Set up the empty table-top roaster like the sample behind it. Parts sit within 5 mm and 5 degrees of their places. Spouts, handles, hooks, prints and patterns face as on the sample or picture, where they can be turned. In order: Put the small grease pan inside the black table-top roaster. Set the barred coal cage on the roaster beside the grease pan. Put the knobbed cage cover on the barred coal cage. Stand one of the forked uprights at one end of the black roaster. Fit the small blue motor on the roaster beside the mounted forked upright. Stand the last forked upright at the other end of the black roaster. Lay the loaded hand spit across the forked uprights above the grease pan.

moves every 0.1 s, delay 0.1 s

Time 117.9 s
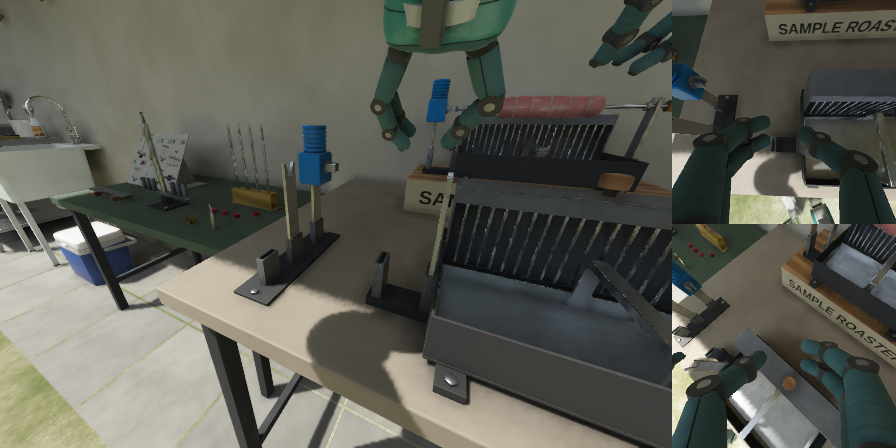C524 R579482330481582554595500532037t500472645i512527647m488526646e632466245 L521501323521582553588507454037t500528646i512474647m488474647e436465290 E500524

L469485540498513499500
L469484540499513499500i500497500
L468485540499512500500
L468485540499512500500
L469486540499513500500
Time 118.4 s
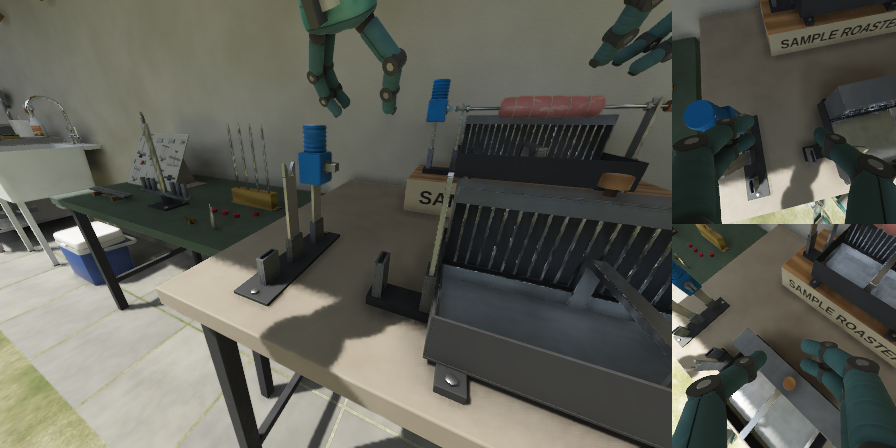C524 R579481330481582554595500532037t500472645i512527647m488526646e632466245 L502491346535583543574504432065t500542646i512459647m488459647e419463287 E500524

L469488540498513500500
L471498537499512500500
L474510532499511500500
L483517522499507500500
L492516510
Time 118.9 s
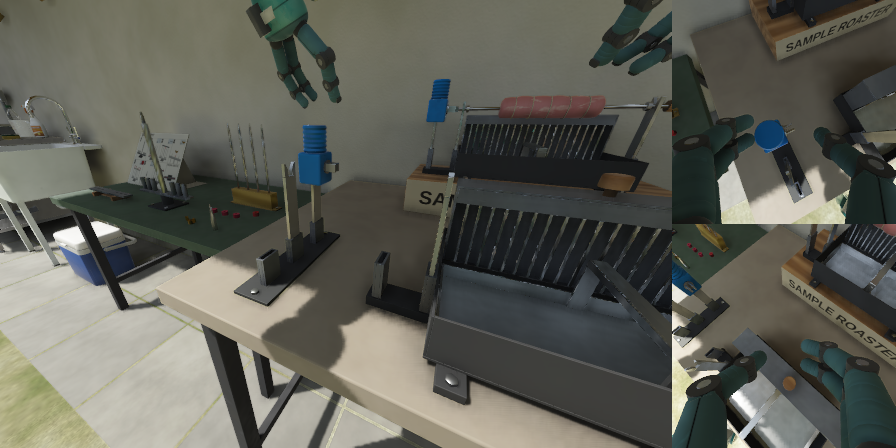C524 R579482330481582554595500532037t500472645i512527647m488526646e632466245 L487490365544584531557501418066t500542646i512459647m488459647e422463288 E500524

L498510502501501500500
L499504500
hold
hold
hold
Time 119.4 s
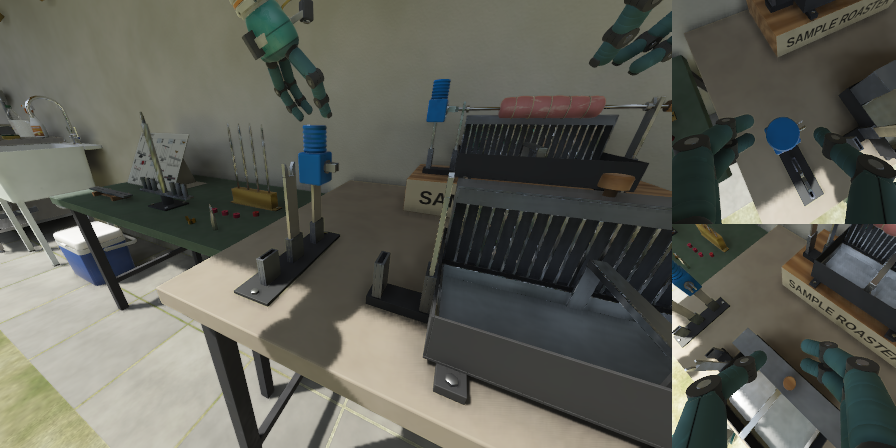C524 R579481330481582554595500532037t500472645i512527647m488526646e632466245 L486494366545584531556501417066t500542646i512459647m488459647e422465288 E500524

L499507500500499500500t500497500i500503500m500503500
L499514499t500496500
L499522499t500484497i500512498m500512498
L500526499500500499500t500495500i500506500m500506500
L500524500t500495500i500505500m500505500
L500516500t500499501i500504501m500504501
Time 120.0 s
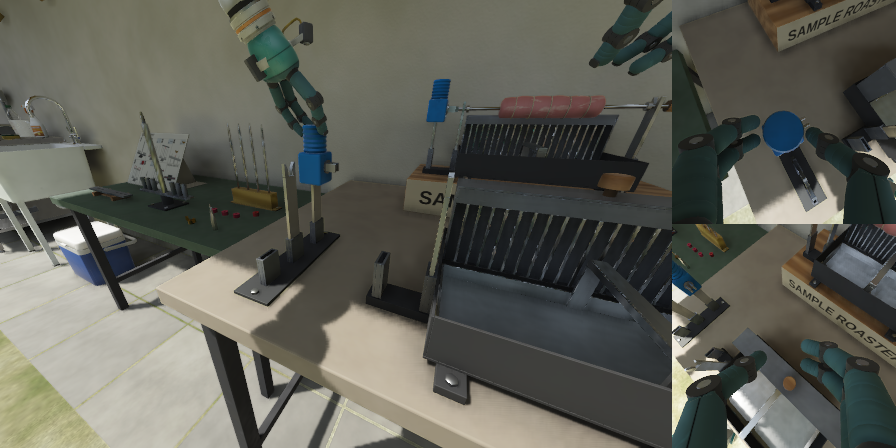C524 R579482330481582554595500532037t500472645i512527647m488526646e632466245 L486504366545584531557500418048t500532645i512467646m488468646e419471287 E500524

L500508499t500490498i500507499m500507499
Lt500498500i500503500m500502500
L500500500t500491498i500507499m500507499
Lt500502501i500501501m500500501
Lt500497500i500503500m500502500
Lt500483495i500514497m500513497
Lt500470487i500524492m500523492
